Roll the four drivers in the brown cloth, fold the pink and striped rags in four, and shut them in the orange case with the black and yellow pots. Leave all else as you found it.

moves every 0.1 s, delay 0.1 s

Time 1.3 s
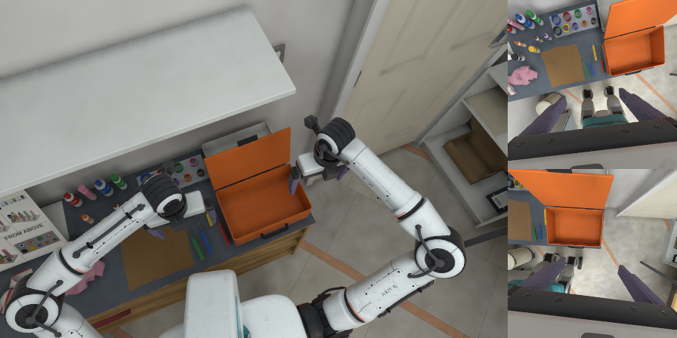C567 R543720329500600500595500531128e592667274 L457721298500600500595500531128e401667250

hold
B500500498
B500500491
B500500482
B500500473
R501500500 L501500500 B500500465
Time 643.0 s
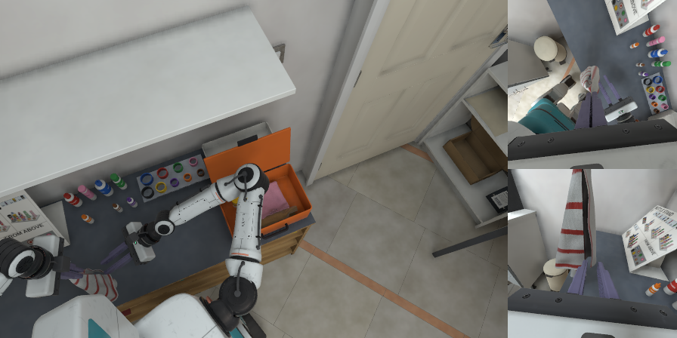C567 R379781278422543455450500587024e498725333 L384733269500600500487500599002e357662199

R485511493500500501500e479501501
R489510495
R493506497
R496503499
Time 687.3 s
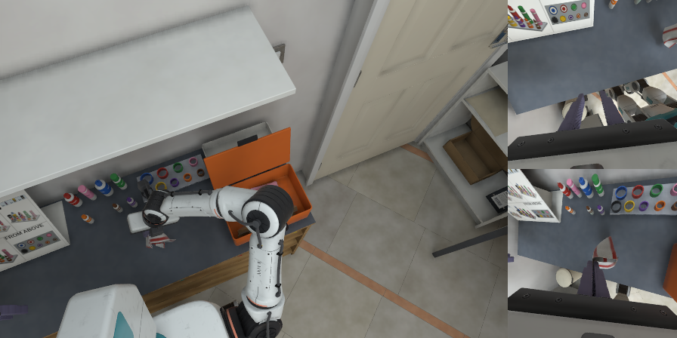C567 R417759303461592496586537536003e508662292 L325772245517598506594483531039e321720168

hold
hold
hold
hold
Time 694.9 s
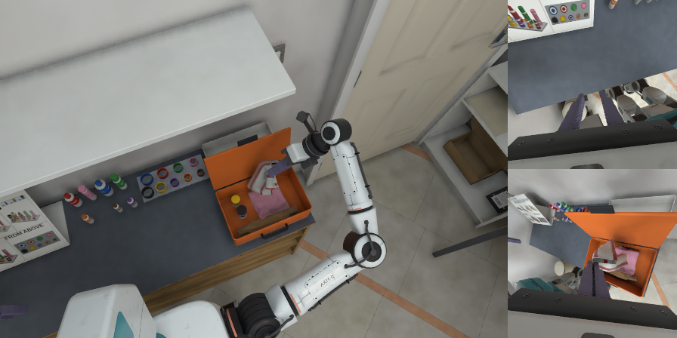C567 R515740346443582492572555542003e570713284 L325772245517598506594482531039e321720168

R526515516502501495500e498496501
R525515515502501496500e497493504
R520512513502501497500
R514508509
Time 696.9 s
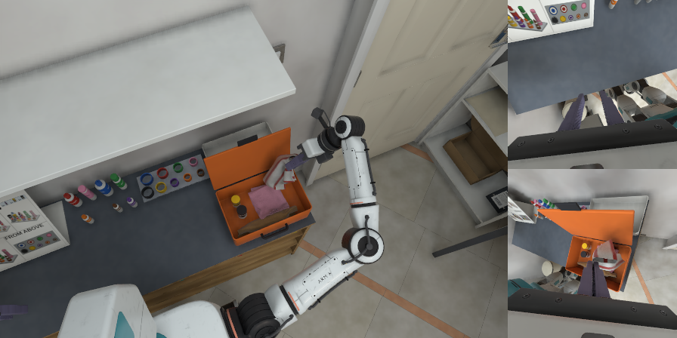C567 R528748355449586496577547543003e568711285 L325772245517598506594483531039e321720168

hold
hold
hold
hold
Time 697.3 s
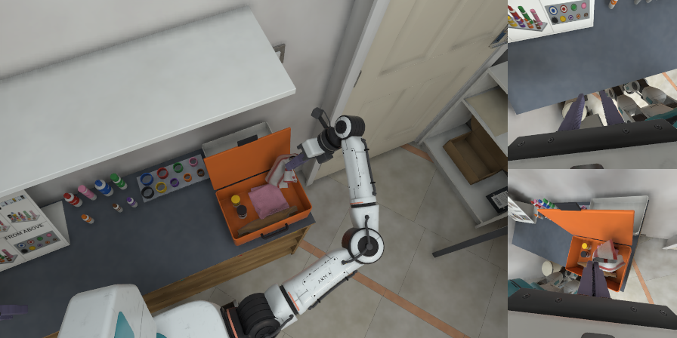C567 R528748355449586496577547543003e568711285 L325772245517598506594483531039e321720168

hold
hold
hold
hold
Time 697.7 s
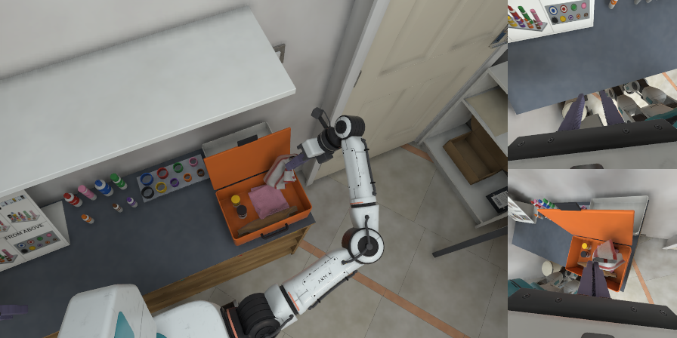C567 R528748355449586496577547543003e568711285 L325772245517598506594483531039e321720168

hold
hold
hold
hold
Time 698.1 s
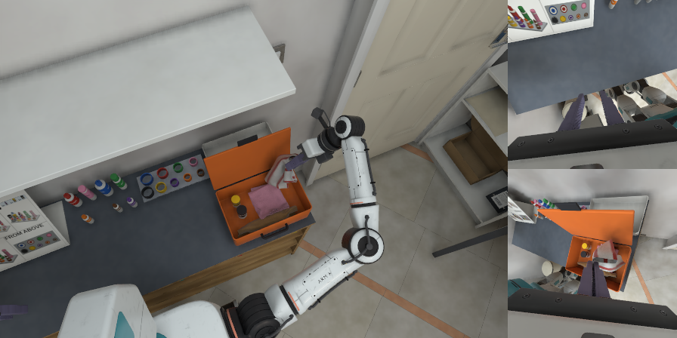C567 R528748355449586496577547543003e568711285 L325772245517598506594483531039e321720168

hold
hold
hold
hold
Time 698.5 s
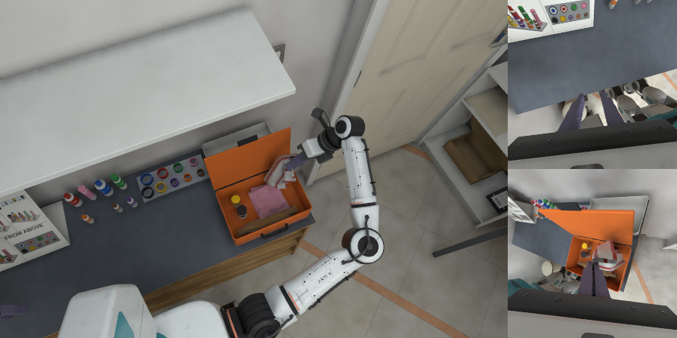C567 R528748355449586496577547543003e568711285 L325772245517598506594483531039e321720168

hold
hold
hold
hold
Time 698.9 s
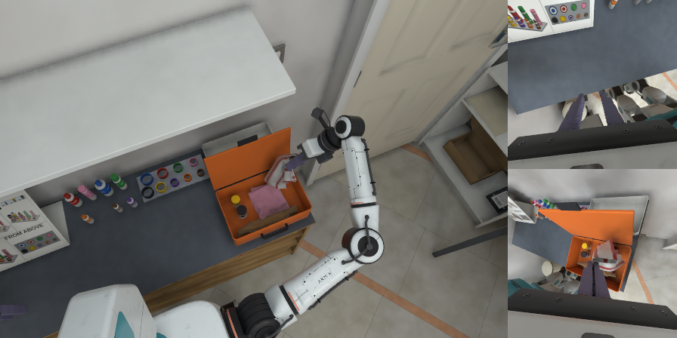C567 R528748355449586496577547543003e568711285 L325772245517598506594483531039e321720168

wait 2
R500501500499502499500
R500503500498505498500
R500504499498508497500
R500504498497509497500
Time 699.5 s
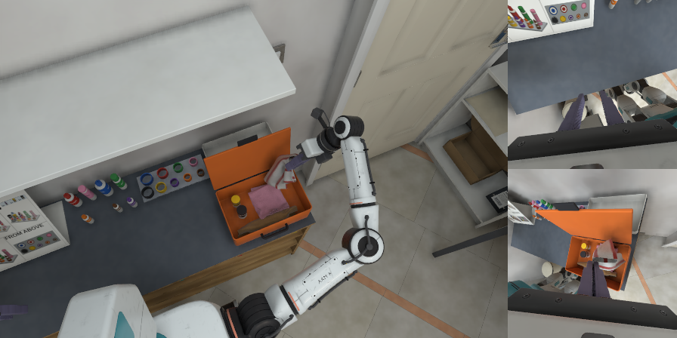C567 R528749355450587497579547540003e569711285 L325772245517598506594483531039e321720168

R501505498497510497500
R501506499496510496500
R500505499496510496500
R500505498496510496500
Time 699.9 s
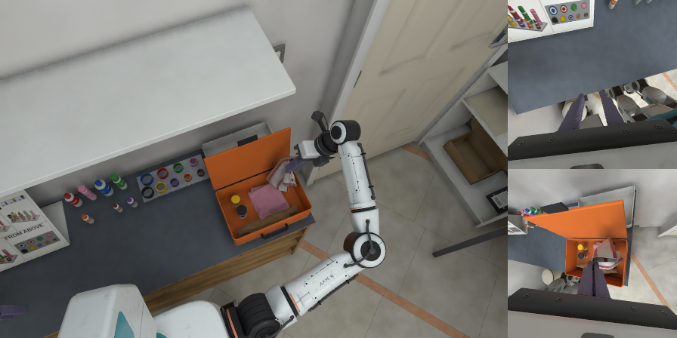C567 R529751354454589500586544525003e570713283 L325772245517598506594483531039e321720168

R500505498497511496500
R501505498497511496500
R501504498497510496500
R500504498496510497500
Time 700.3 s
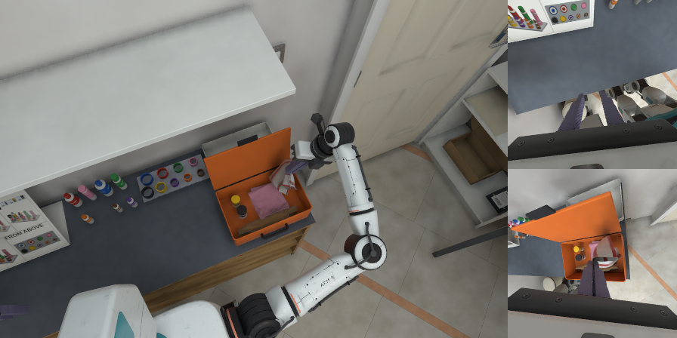C567 R529753353460592502591539509003e571715282 L325772245517598506594483531039e321720168

R501505498496510497500
R501506498496510496500
R501505498497510496500
R500504498497510496500
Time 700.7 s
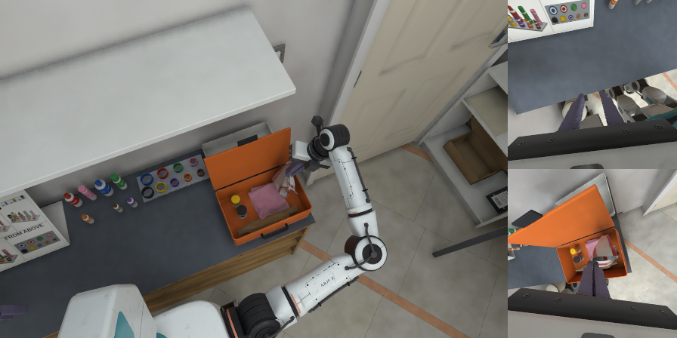C567 R529755352466594503594535493003e571716282 L325772245517598506594483531039e321720168

R500503498497508497500
R500503499498505498500
R500502500499503499500
hold
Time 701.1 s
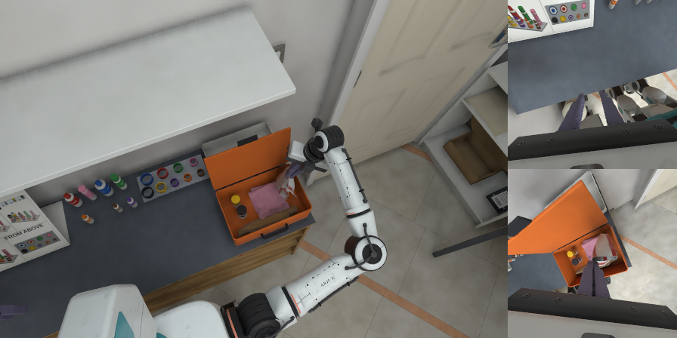C567 R529757352470595503594530481003e571716282 L325772245517598506594483531039e321720168

hold
hold
hold
hold
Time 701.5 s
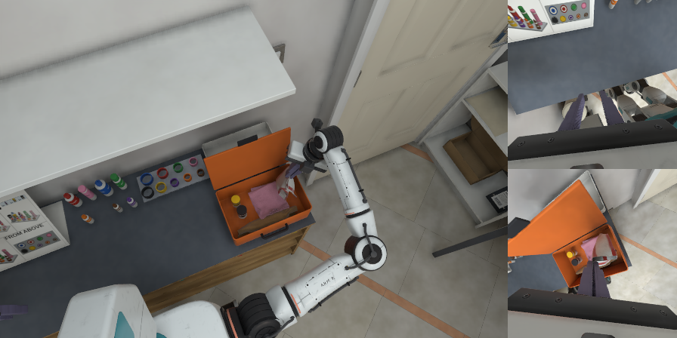C567 R529757352471596503593529480003e571716282 L325772245517598506594483531039e321720168

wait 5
R499503499500499499500
R497508499500498498500
R495511499500498496500
R493512499501497496500
R491512498501496495500
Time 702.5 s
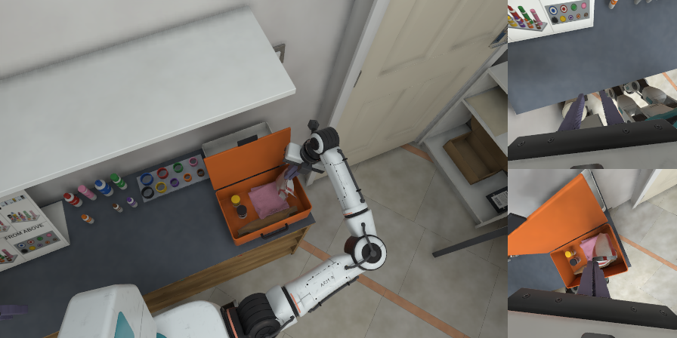C567 R528760351474596502595526482003e571716282 L325772245517598506594483531039e321720168

R490511498501494495500
R490509498501493495500
R489508497501493495500
R488509497501493495500
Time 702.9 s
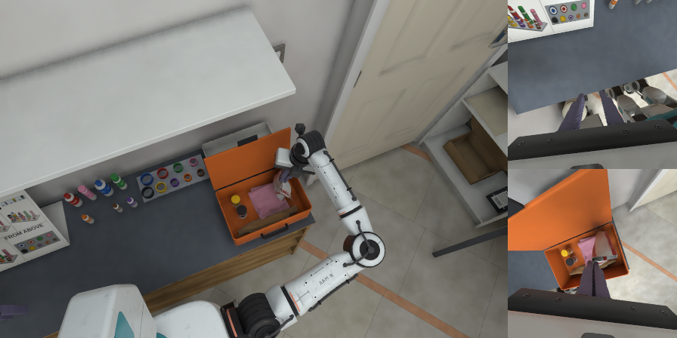C567 R524764351481598502598519490003e570715284 L325772245517598506594483531039e321720168

R488509497501492495500
R488508498501492496500
R488508498502493496500
R488508497502493495500
